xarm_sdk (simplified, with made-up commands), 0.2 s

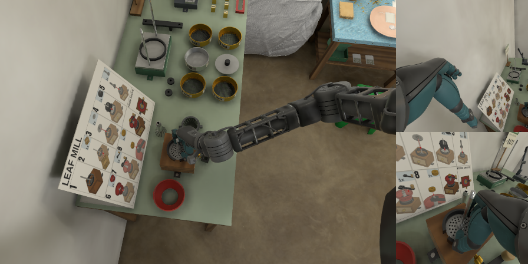R 538 -306 82, 30 21 -93, 58 -81 1, 24, tips 17 19 106, 17 71 108, 6 43 74, -10 41 65. L 650 40 703, 3 -33 -94, -77 60 -23, 96, tips 15 12 123, 21 -106 124, 4 -106 125, -13 -107 122. Camera 439 7 1022, 4 -38 -92, -99 -12 1
right.set_servo_cartesian([538.4, -306.2, 81.7, 179.6, -21.6, 35.8])
right.set_gripper_position(208)
right.move_thumb(16.6, 18.8, 106.0)
right.move_index(16.7, 71.2, 107.7)
right.move_middle(6.2, 43.4, 73.9)
right.move_ring(-9.9, 40.6, 65.5)
left.set_servo_cartesian([650.3, 40.3, 702.9, -166.3, -13.6, -131.3])
left.set_gripper_position(850)
left.move_thumb(15.0, 12.0, 123.1)
left.move_index(21.1, -105.6, 124.2)
left.move_middle(4.0, -106.2, 125.3)
left.move_ring(-12.6, -106.9, 121.5)

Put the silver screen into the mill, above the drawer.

right.set_servo_cartesian([539.0, -306.6, 97.3, 179.3, -21.7, 35.9])
right.set_gripper_position(181)
right.move_thumb(16.7, 21.2, 106.0)
right.move_index(17.1, 72.0, 107.6)
right.move_middle(6.2, 43.8, 73.7)
right.move_ring(-9.9, 40.9, 65.3)
left.set_servo_cartesian([650.4, 40.4, 702.8, -166.3, -13.6, -131.3])
